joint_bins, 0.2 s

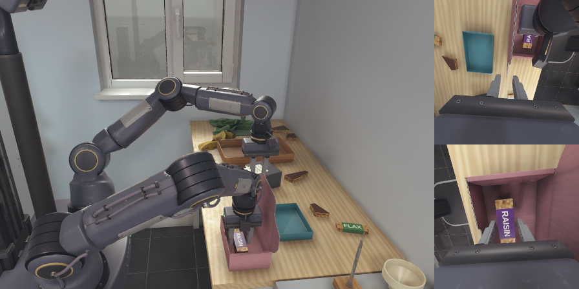R joints -2 59 27 83 -47 57 -37, 521 -19 36, 0 8 -100, 100 -6 0, 46. L joints -1 54 35 55 -45 88 -61, 602 96 205, 1 -2 -100, -100 5 -1, 26. Torso joints 533. Base. Camera 287 -776 736, 18 89 -42, 98 -18 3

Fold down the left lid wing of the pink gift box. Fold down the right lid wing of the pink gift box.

127 115 133 128 136 140 124 60 128 128 128 128 128 128 128 60 128 128 128 128
